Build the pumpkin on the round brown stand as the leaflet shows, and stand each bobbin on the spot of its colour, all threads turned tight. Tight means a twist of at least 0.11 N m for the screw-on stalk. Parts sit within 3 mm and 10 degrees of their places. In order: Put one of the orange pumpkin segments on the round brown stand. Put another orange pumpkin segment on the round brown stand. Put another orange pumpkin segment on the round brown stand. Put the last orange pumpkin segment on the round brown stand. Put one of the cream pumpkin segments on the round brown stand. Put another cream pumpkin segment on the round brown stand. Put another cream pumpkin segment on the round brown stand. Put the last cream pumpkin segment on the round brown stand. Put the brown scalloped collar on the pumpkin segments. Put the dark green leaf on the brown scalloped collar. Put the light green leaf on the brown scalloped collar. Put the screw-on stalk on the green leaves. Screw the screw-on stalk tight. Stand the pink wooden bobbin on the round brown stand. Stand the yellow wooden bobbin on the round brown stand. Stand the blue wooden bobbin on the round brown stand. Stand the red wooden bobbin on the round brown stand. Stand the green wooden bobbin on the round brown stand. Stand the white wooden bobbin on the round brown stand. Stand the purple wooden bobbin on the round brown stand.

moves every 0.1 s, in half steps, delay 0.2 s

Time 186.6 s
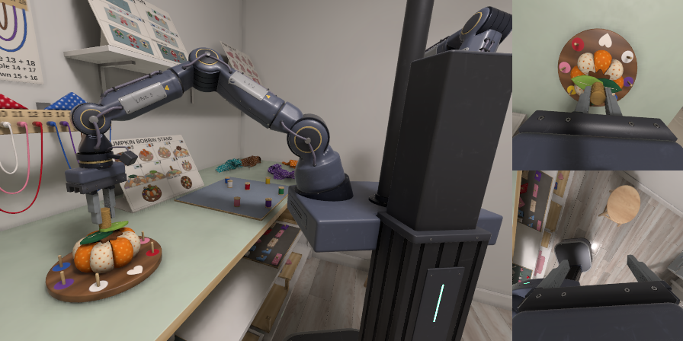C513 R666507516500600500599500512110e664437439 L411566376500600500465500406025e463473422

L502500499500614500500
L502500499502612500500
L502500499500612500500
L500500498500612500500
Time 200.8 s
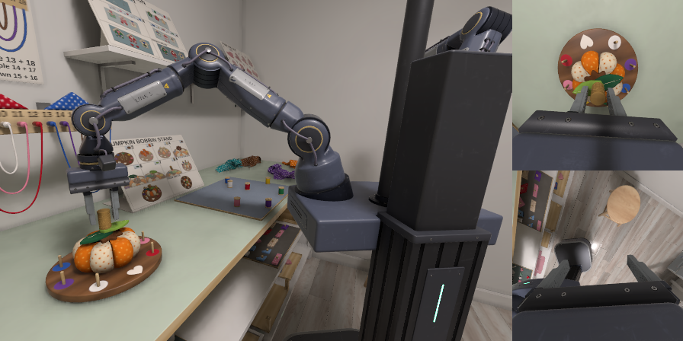C513 R666507516500600500599500512110e664437439 L411567376500600500432500427035e464471420

L502500499500472500500
hold
hold
L500498498500502502496
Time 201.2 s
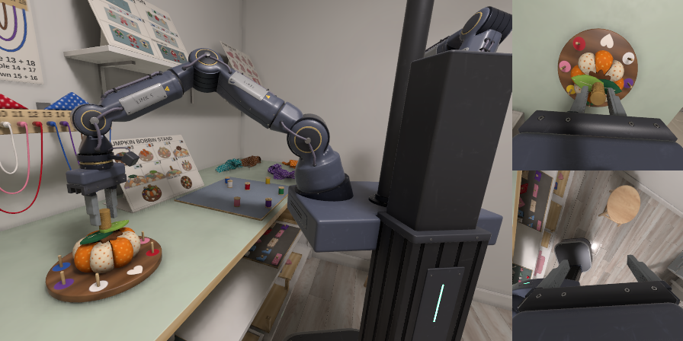C513 R666507516500600500599500512110e664437439 L411567376500600500476500403035e463473423

hold
hold
hold
hold
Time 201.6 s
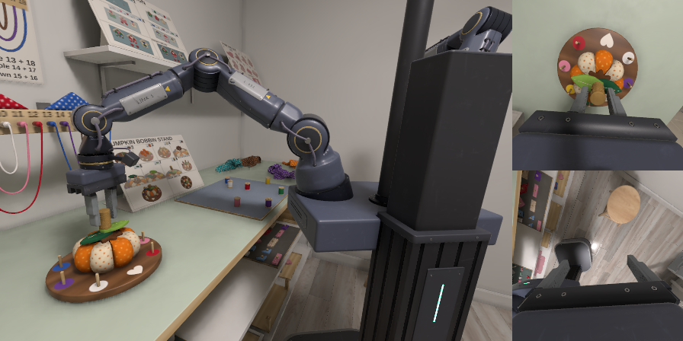C513 R666507516500600500599500512110e664437439 L411567376500600500476500403035e463473423

L502498499500500500496
hold
L502498499500500500496
hold
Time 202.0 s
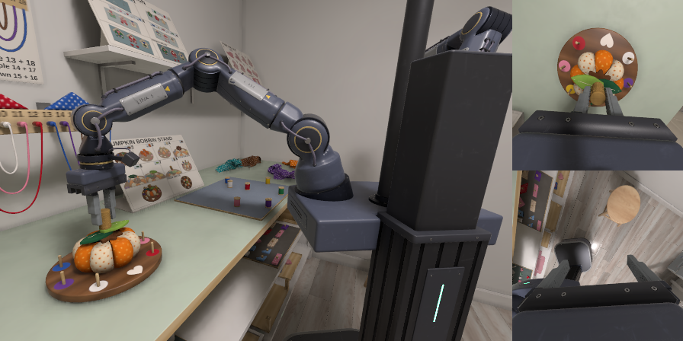C513 R666507516500600500599500512110e664437439 L411567376500600500476500403027e463473423

L502498500500500500496
L502498500500506500500
L502498500500544500496
L502498499500584500500
L502498499500608500500
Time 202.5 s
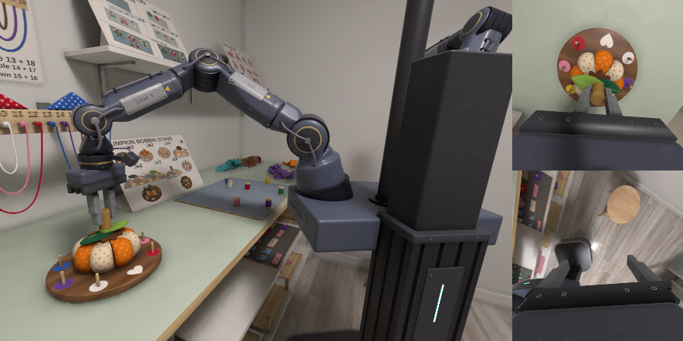C513 R666507516500600500599500512110e664437439 L411567376500600500474500403025e463473423

L502498499500610500500
L502498499500612500500
L502498499500610498500
L502498499500612498500
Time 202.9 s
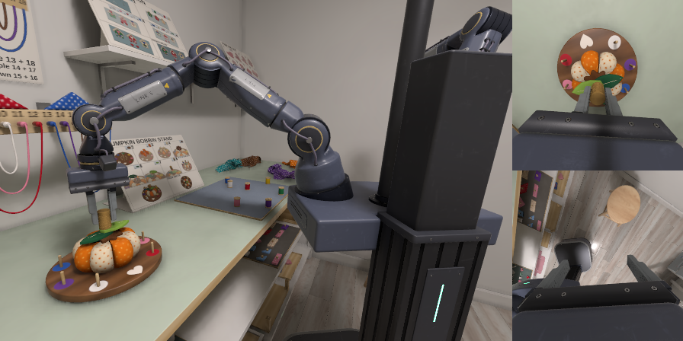C513 R666507516500600500599500512110e664437439 L411567376500600500419500441025e464470419

L500498498500614500500
L500498498500610500500
L500498498500612500500
L500498498500612500500
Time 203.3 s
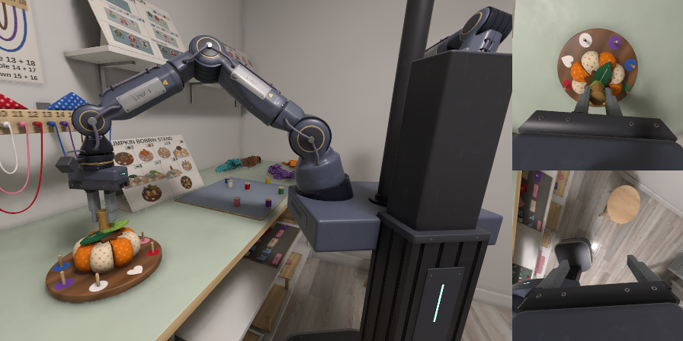C513 R666507516500600500599500512110e664437439 L411567376500600500401500515025e466468414

L500498498500612500500
L500498500500614498500
L500498500500612498500
L500498500500610500500
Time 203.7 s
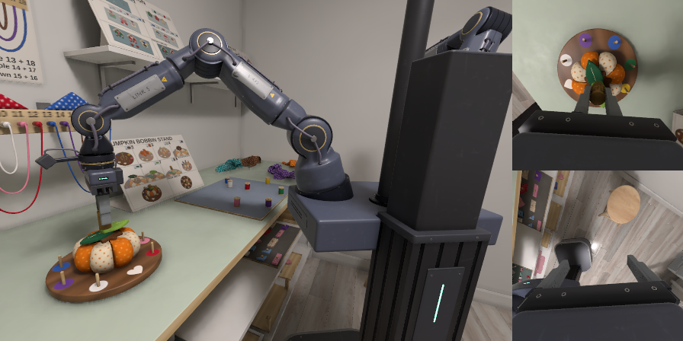C513 R666507516500600500599500512110e664437439 L411567376500600500441500581025e467465410

L500500500500610500500
L500500500500614500500
L500502500500610500500
L500502500502612500500
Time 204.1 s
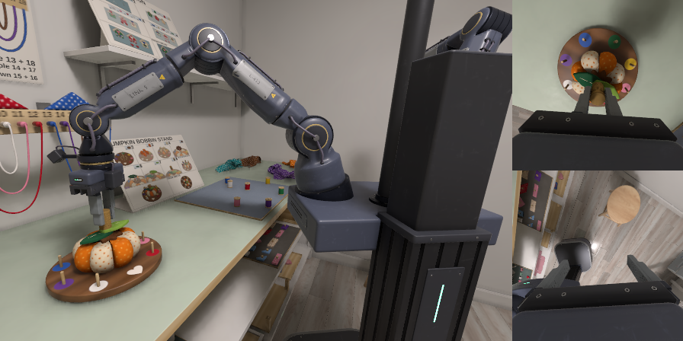C513 R666507516500600500599500512110e664437439 L411567376500600500517500599025e469464405

L500504500502614500500
L500504500500612500500
L500504502500610500500
L500504502500612500500
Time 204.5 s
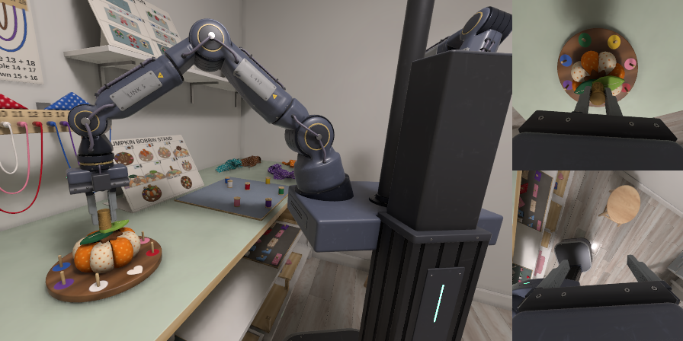C513 R666507516500600500599500512110e664437439 L411567376500600500582500558025e470463401

L500504500500614500500
L500504498500614500500
L500502498502604500500
L500502498502570500500
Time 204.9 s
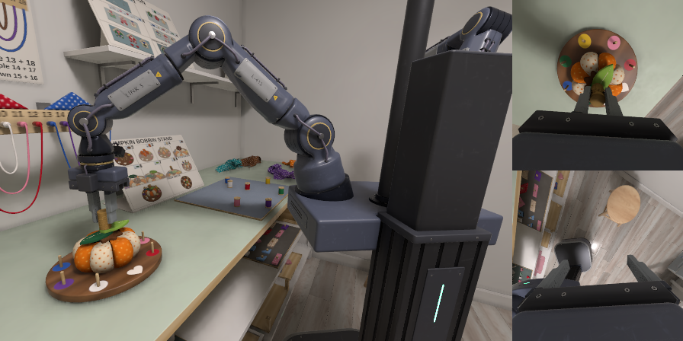C513 R666507516500600500599500512110e664437439 L411567376500600500598500483026e471463397

hold
hold
L502500500500502500500
hold
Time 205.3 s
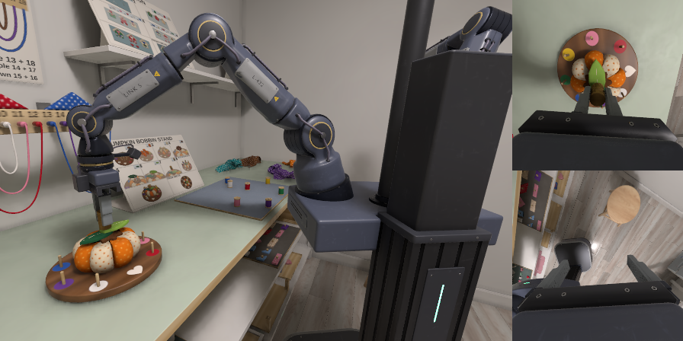C513 R666507516500600500599500512110e664437439 L411567376500600500579500438026e472463394

hold
L502500500500500500510
hold
hold
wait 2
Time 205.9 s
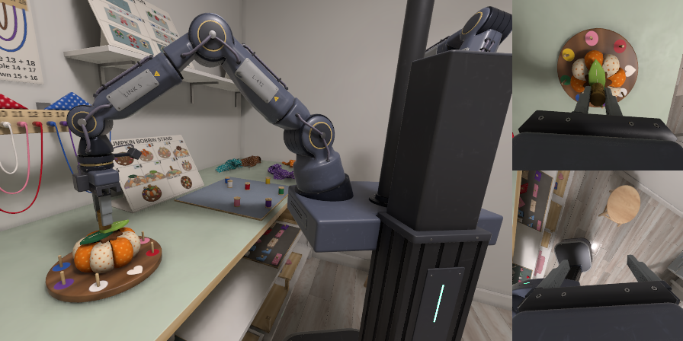C513 R666507516500600500599500512110e664437439 L411567376500600500578500438030e472463394

hold
L513484515500500500509
L528470538498498501500
L546472565498496501500
L557488580496494501500
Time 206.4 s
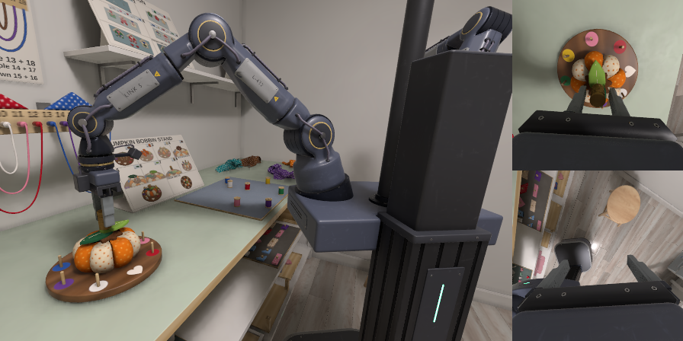C513 R666507516500600500599500512110e664437439 L412567377500600500578500438044e473462394

L565502588496494501500
L563508588496494501500
L564512590498494501500
L564514590497494503500
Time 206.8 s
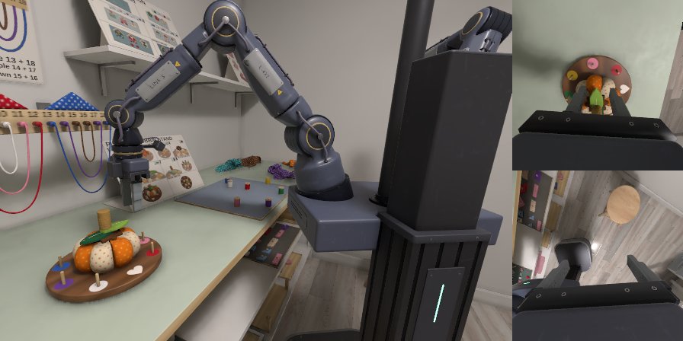C513 R666507516500600500599500512110e664437439 L422564392499600497580499441044e480453402

L563514588497494503500
L561514587496494501500
L561516585496494501500
L563516588498494501500
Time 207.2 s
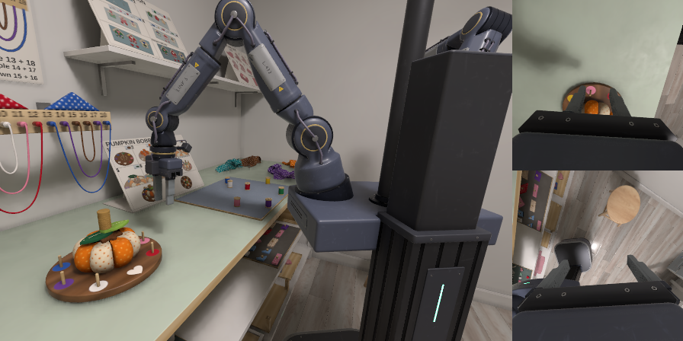C513 R666507516500600500599500512110e664437439 L435567411497600495583500444044e486447409

L563516588498492501500
L561516585498492501500
L563516588496494501500
L563516588495494503500
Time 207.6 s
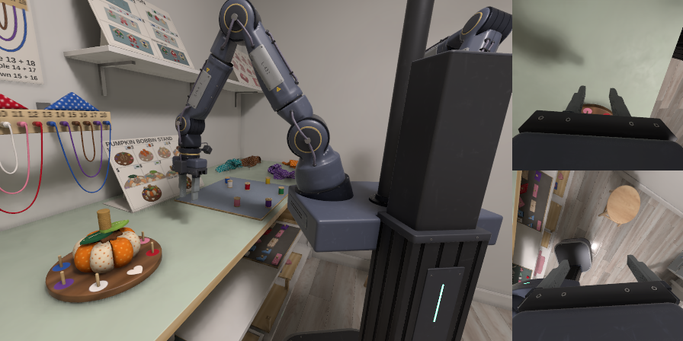C513 R666507516500600500599500512110e664437439 L447570429496600492585499448044e488446415

L561516587497494503500
L563516588498492501500
L561516585498492501500
L563516588497494503500
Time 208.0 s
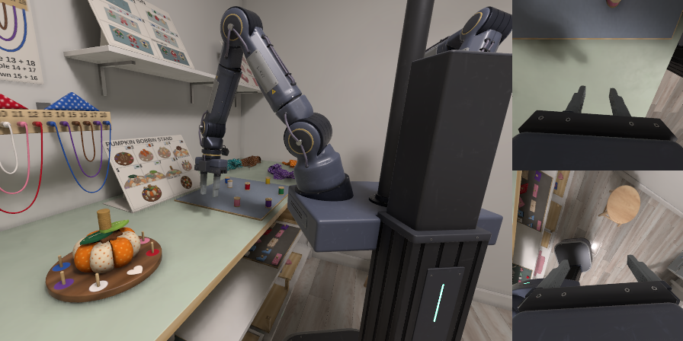C513 R666507517500600500599500512110e664437439 L460574447494599488587499451044e488447425

L560516583497494503500
L559514580498494501500
L548512565498494501500
L535508550
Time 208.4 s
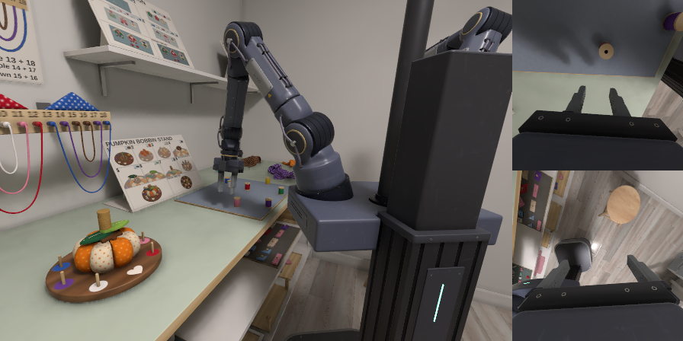C513 R666507517500600500599500512110e664437439 L473577465493599485590500456044e488450438

L520504526500498500500
L508500508
hold
hold
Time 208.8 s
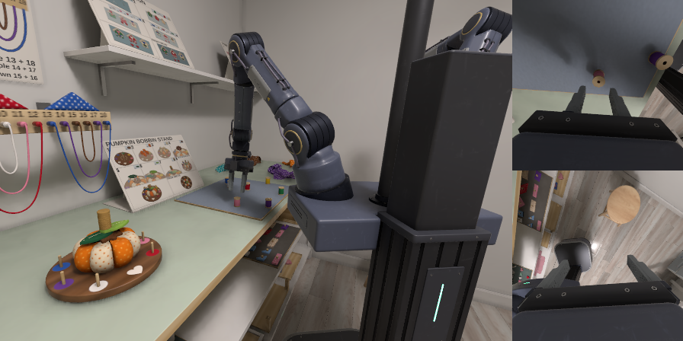C513 R666507517500600500599500512110e664437439 L480579476493598484591500458044e489453447

hold
hold
L499500498
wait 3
L501516496
L501536496
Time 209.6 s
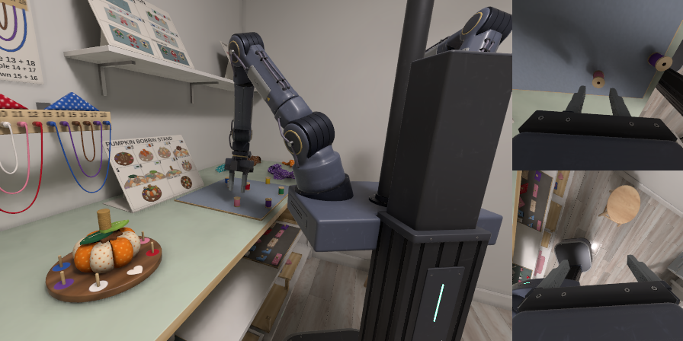C513 R666507516500600500599500512110e664437439 L480579476493598484591500458044e489453447

L501548496
L500550498e486534534
L500542498e487530528
L500532498e490524522
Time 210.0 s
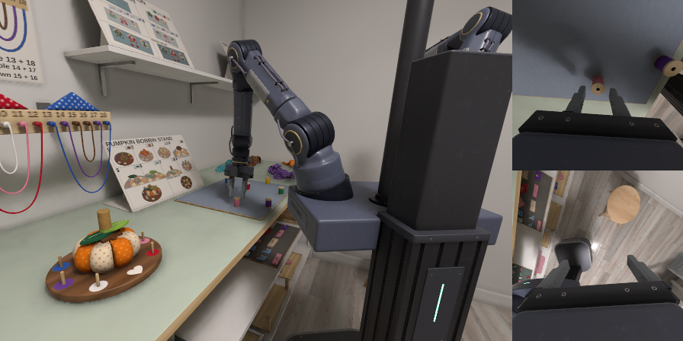C513 R666507517500600500599500512110e664437439 L480587476493598484591500458044e488457451

L500518498e497514514
hold
hold
hold
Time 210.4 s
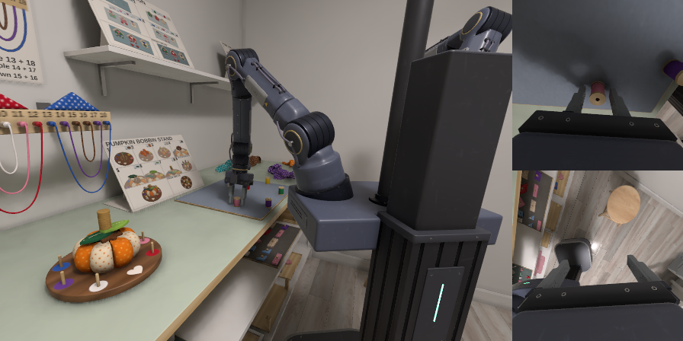C513 R666507517500600500599500512110e664437439 L481593476493598484591500458044e486462456

L500498498500500500460
L500498498500500500460
L500498498500500500460
L500498498500500500464
hold
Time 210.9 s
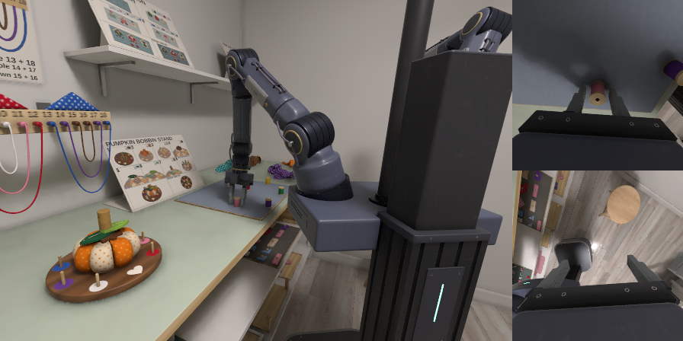C513 R666507516500600500599500512110e664437439 L481593476493598484591500458036e486462456

hold
L499496498
L487480485
L476464465
L459460442
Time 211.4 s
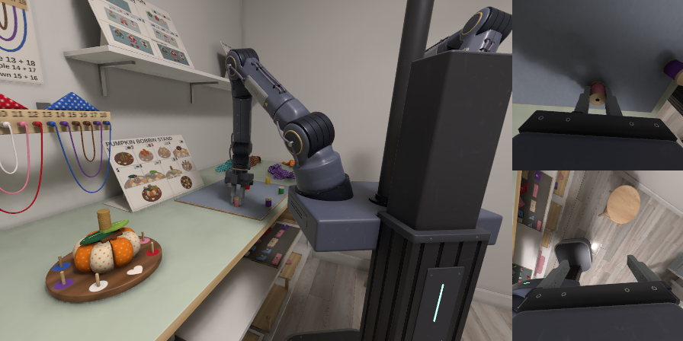C513 R666507517500600500599500512110e664437439 L480592475493598484591500458025e486462456

L447468423
L437478414
L435484412
L435488414
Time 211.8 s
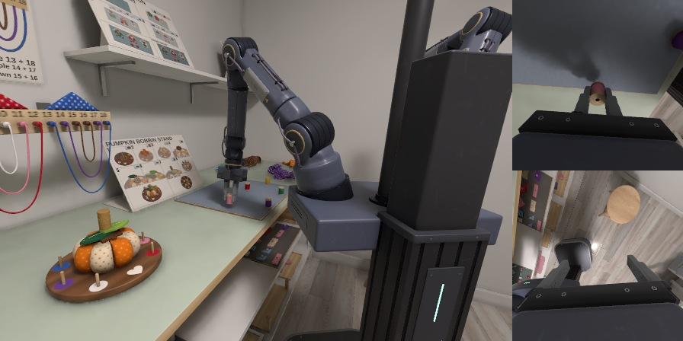C513 R666507516500600500599500512110e664437439 L473586465493598484591500458025e484456444

L435490412
L434492410
L435492412
L433490411500500502500
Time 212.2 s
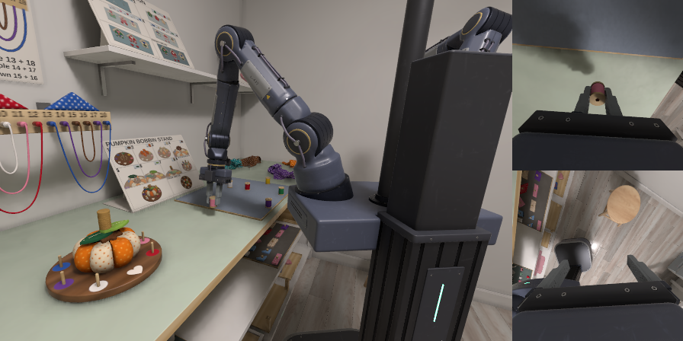C513 R666507516500600500599500512110e664437439 L459583448493598484591499458025e481453432

L435492412
L434492410
L437492412
L435492412
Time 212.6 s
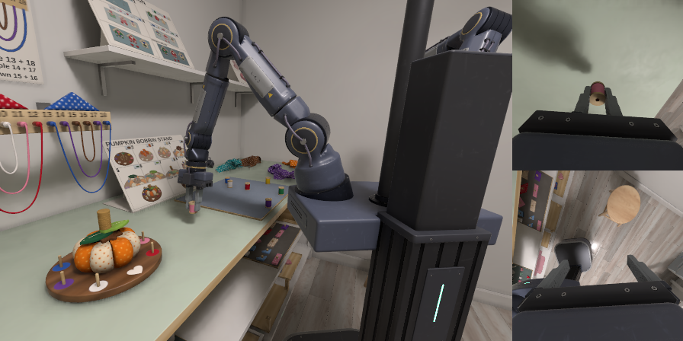C513 R666507517500600500599500512110e664437439 L446582430493598484591500458025e479453422

L436492410
L437492414
L441492420
L451494432
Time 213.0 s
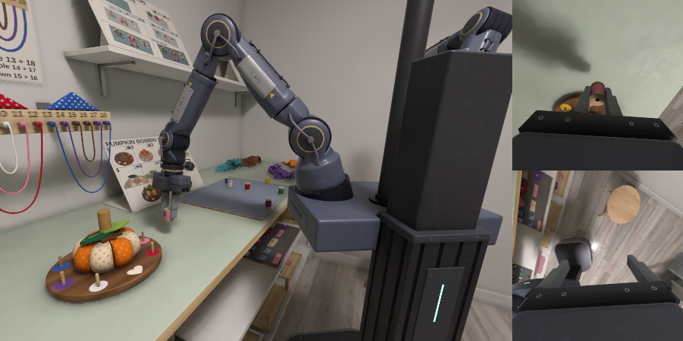C513 R666507516500600500599500512110e664437439 L432580412493598484591500458025e476456413

L463496448
L481496475
hold
L502498499
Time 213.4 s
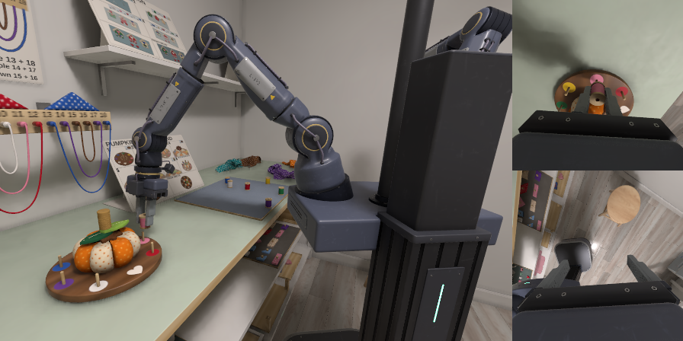C513 R666507516500600500599500512110e664437439 L422579398493598484591500458025e473459406

L502498499
L502500499
L502510499
L502522500
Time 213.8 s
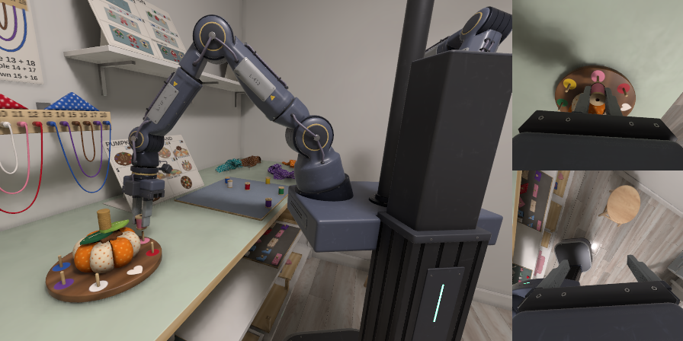C513 R666507516500600500599500512110e664437439 L421579397493598484591500458025e473459405

L502526500
L500524500
L502524499
L500524498
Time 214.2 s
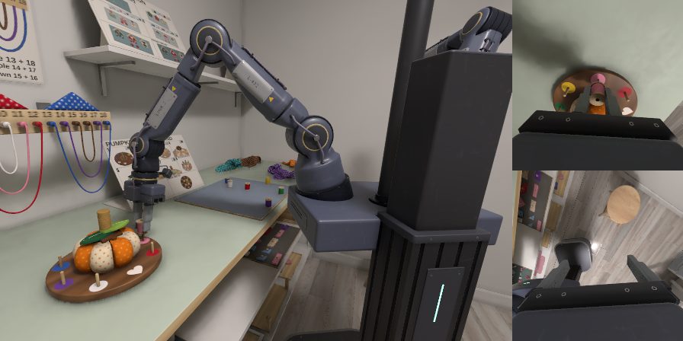C513 R666507516500600500599500512110e664437439 L421583397493598484591500458025e471461405

L500524498
L500522498
L502512499
hold
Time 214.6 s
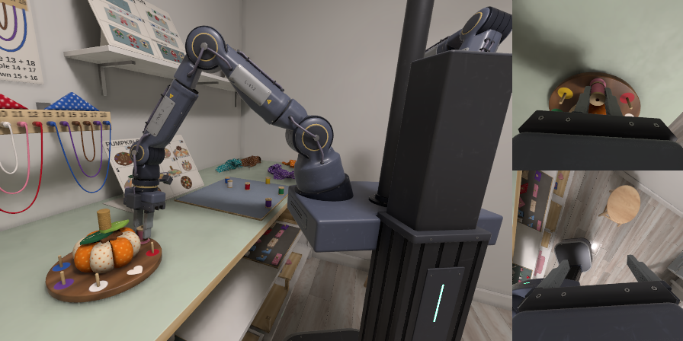C513 R666507516500600500599500512110e664437439 L421589397493598484591500458025e468465405

hold
L500500498502500500514
hold
L500500498500500500500
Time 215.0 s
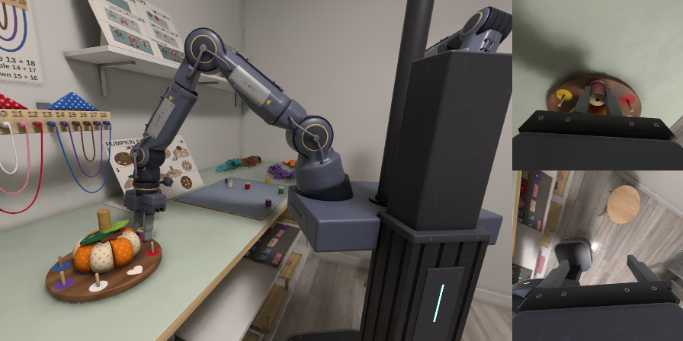C513 R666507516500600500599500512110e664437439 L421590397493598484591500458025e467466406

hold
hold
hold
hold
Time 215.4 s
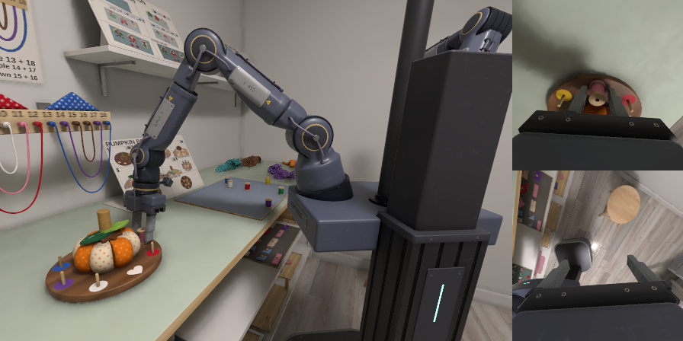C513 R666507516500600500599500512110e664437439 L421590397493598484591500458039e467466405

L502498500
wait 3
L500466498500500500505
L502432500
L506404508
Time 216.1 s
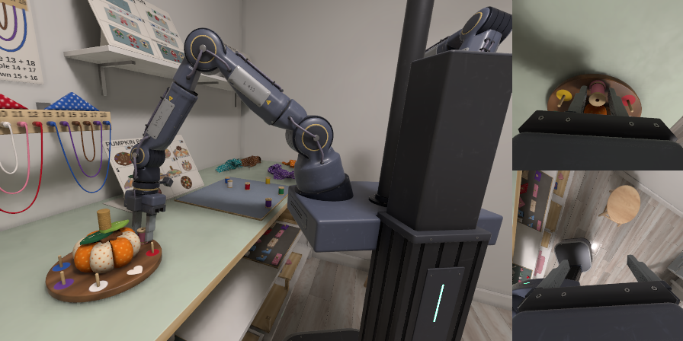C513 R666507516500600500599500512110e664437439 L421590397493598484591500458039e467466405

L516398520502498500500
L530414546502494500500
L546438573502492499500
L555468594502492499500
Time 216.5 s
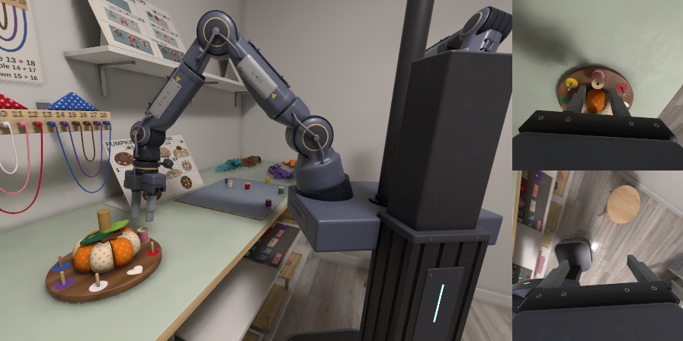C513 R666507516500600500599500512110e664437439 L422573399492598485591501459044e477455406

L558488599504490499500
L560502599504490499500
L560508599504490499500
L560510601504492499500
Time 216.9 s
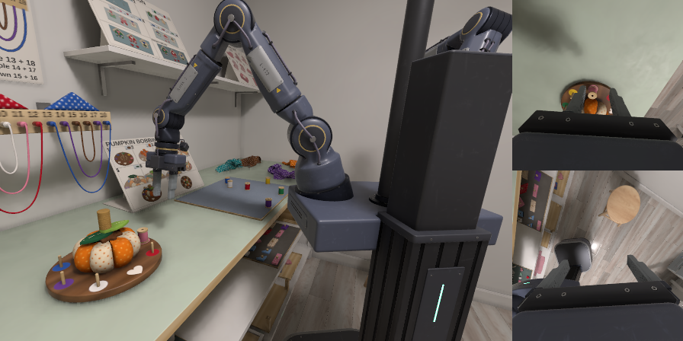C513 R666507516500600500599500512110e664437439 L432565417493599486593501464044e485447411

L561510604504490499500e497502522
L561510602502490499500
L560510601502490500500
L561512604504492501500
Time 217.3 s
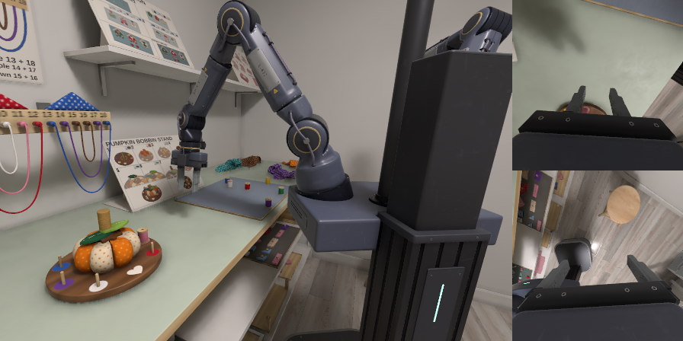C513 R666507517500600500599500512110e664437439 L444567438494599488596502471044e486447416

L561510602504490499500
L560508599504490499500
L560508601504490499500
L560510601504492499500
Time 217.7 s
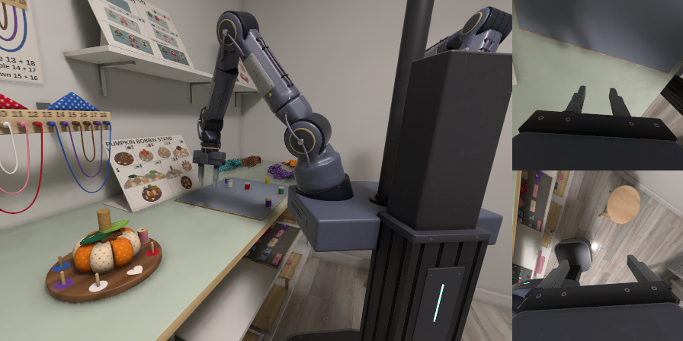C513 R666507517500600500599500512110e664437439 L457569459495599489597502477044e485449424

L560510599504492499500
L560510599504490499500
L558510599504490499500
L560510601504490499500
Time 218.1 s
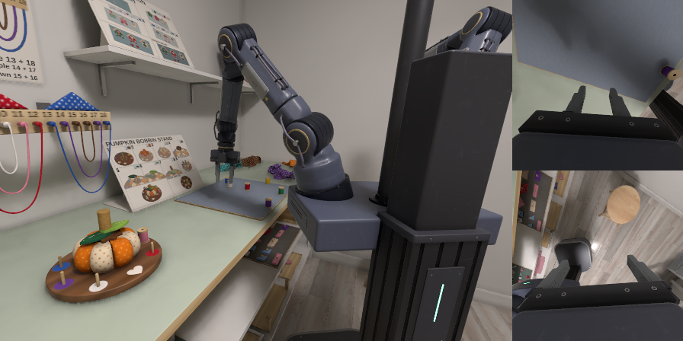C513 R666507517500600500599500512110e664437439 L469571480496600491599502483044e484453436

L560510601504492499500e506534567
L560510601504492499500e510538568
L560510601504490499500
L561508602504490499500
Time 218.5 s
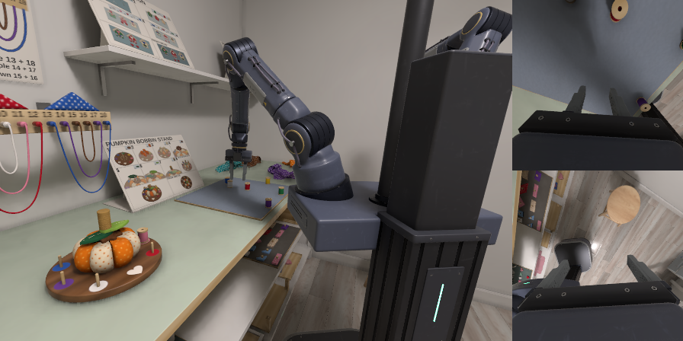C513 R666507517500600500599500512110e664437439 L481573501497600493600502490044e485459450

L560508601504492499500
L560510601504492499500
L560510601504490499500
L560510601504490499500
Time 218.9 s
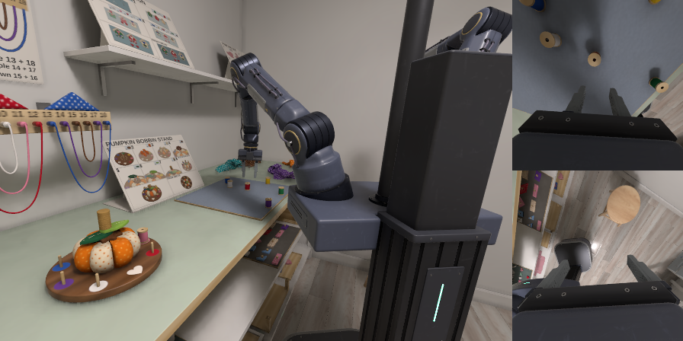C513 R666507517500600500599500512110e664437439 L493575522498600495600502497044e490466464

L560508601504490499500
L560508599504492499500
L557508596504492499500
L545508577504494499500
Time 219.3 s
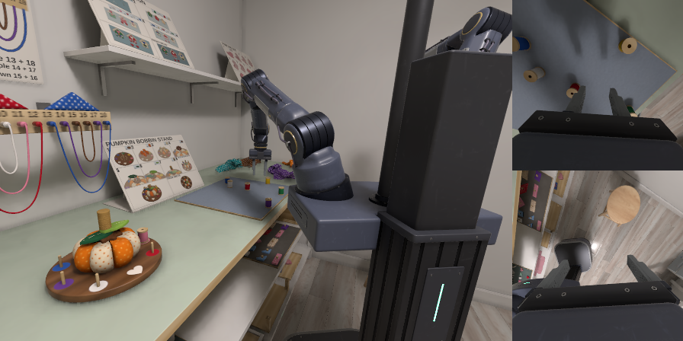C513 R666507517500600500599500512110e664437439 L505578543499600497600501504044e498477478

L535506560504494499500
L519502531
hold
hold
